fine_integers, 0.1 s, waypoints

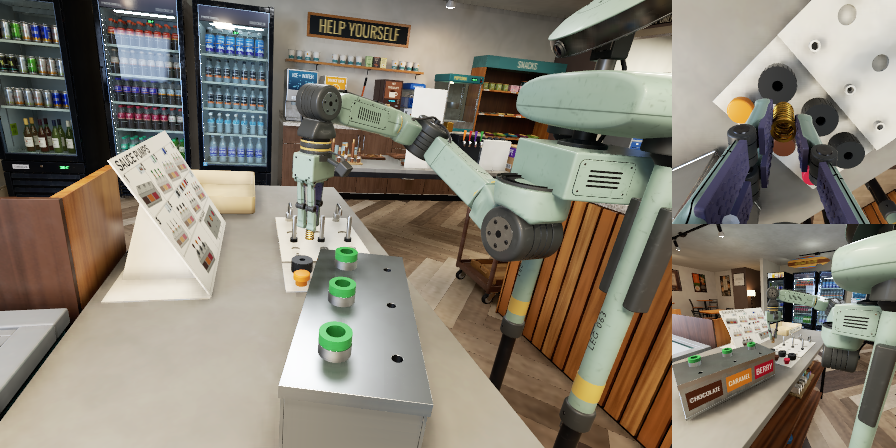R 646 -80 130, 1 0 -100, -52 -86 0, 18. Base. Camera 607 688 397, -2 -94 -34, -100 -1 8
64579,-8002,12971,30247,-8436,129,1759,0,0,0

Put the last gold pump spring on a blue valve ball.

61453,686,17184,30289,-8477,54,1020,-23,-22,6
